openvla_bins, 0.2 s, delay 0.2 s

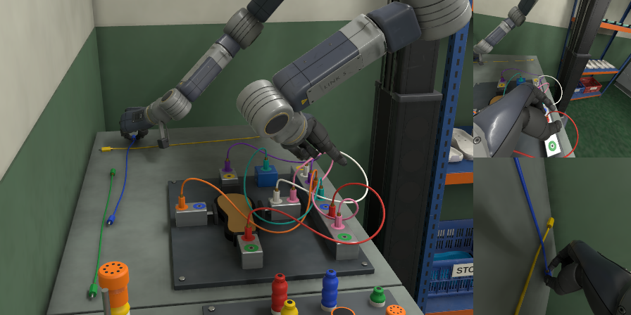R -312 -63 1689, -16 35 92, -99 -4 -16, 2, tips 15 35 124, 16 58 125, 7 45 63, -10 43 56, -22 42 51. L 183 -4 1018, 71 60 37, 14 39 -91, 11, tips 15 -28 124, 15 -65 126, 6 -44 74, -10 -40 66, -21 -39 59. Base. Camera 593, 0 -93 -38

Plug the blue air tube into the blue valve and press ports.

151 121 143 127 142 134 1 127 129 127 128 128 128 128 128 128 128 128 128 128 128 128 128 128 128 128 128 128 28 128 128 128 128 128 128 128 128 128 128 128 128 128 128 128 128 128 128
